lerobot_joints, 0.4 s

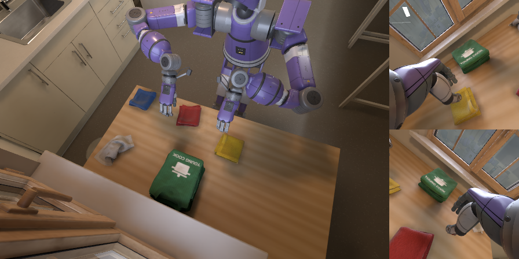R joints 120 66 -100 129 50 -64 68, 489 -193 1002, 9 1 -100, 99 11 9, 40, tips 15 19 124, 21 74 125, 4 74 125, -12 75 121. L joints 91 35 -68 127 36 -101 76, 479 58 1004, 9 0 -100, -100 1 -9, 30, tips 15 -24 124, 21 -69 125, 4 -69 125, -13 -70 122. Torso joints 441. Base. Camera 888 168 1816, -37 -24 -90, -39 92 -8
{"right_j1.pos": 120.1, "right_j2.pos": 65.7, "right_j3.pos": -100.0, "right_j4.pos": 129.2, "right_j5.pos": 49.9, "right_j6.pos": -64.3, "right_j7.pos": 67.7, "right_grip.pos": 42, "right_thumb_x.pos": 15.3, "right_thumb_y.pos": 19.4, "right_thumb_z.pos": 124.0, "right_index_x.pos": 20.8, "right_index_y.pos": 74.3, "right_index_z.pos": 125.2, "right_middle_x.pos": 4.0, "right_middle_y.pos": 74.5, "right_middle_z.pos": 125.2, "right_ring_x.pos": -12.2, "right_ring_y.pos": 74.8, "right_ring_z.pos": 121.3, "left_j1.pos": 91.1, "left_j2.pos": 34.6, "left_j3.pos": -68.0, "left_j4.pos": 127.2, "left_j5.pos": 35.8, "left_j6.pos": -100.8, "left_j7.pos": 75.5, "left_grip.pos": 31, "left_thumb_x.pos": 15.0, "left_thumb_y.pos": -24.4, "left_thumb_z.pos": 124.4, "left_index_x.pos": 20.9, "left_index_y.pos": -69.2, "left_index_z.pos": 125.5, "left_middle_x.pos": 4.0, "left_middle_y.pos": -69.3, "left_middle_z.pos": 125.1, "left_ring_x.pos": -12.8, "left_ring_y.pos": -70.1, "left_ring_z.pos": 121.8, "t1.pos": 441.2, "forward.pos": 0.0, "left.pos": 0.0, "turn_left.pos": 0.0}

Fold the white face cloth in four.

{"right_j1.pos": 120.1, "right_j2.pos": 65.9, "right_j3.pos": -100.0, "right_j4.pos": 129.1, "right_j5.pos": 50.0, "right_j6.pos": -64.0, "right_j7.pos": 67.5, "right_grip.pos": 42, "right_thumb_x.pos": 15.5, "right_thumb_y.pos": 20.0, "right_thumb_z.pos": 124.1, "right_index_x.pos": 20.8, "right_index_y.pos": 74.4, "right_index_z.pos": 125.2, "right_middle_x.pos": 4.1, "right_middle_y.pos": 74.0, "right_middle_z.pos": 125.2, "right_ring_x.pos": -12.3, "right_ring_y.pos": 75.2, "right_ring_z.pos": 121.2, "left_j1.pos": 91.2, "left_j2.pos": 34.3, "left_j3.pos": -68.1, "left_j4.pos": 127.0, "left_j5.pos": 35.7, "left_j6.pos": -100.9, "left_j7.pos": 75.5, "left_grip.pos": 32, "left_thumb_x.pos": 15.1, "left_thumb_y.pos": -24.1, "left_thumb_z.pos": 124.4, "left_index_x.pos": 20.9, "left_index_y.pos": -69.4, "left_index_z.pos": 125.8, "left_middle_x.pos": 4.1, "left_middle_y.pos": -69.4, "left_middle_z.pos": 125.1, "left_ring_x.pos": -12.9, "left_ring_y.pos": -70.0, "left_ring_z.pos": 121.8, "t1.pos": 441.2, "forward.pos": 12.6, "left.pos": -60.7, "turn_left.pos": 0.0}
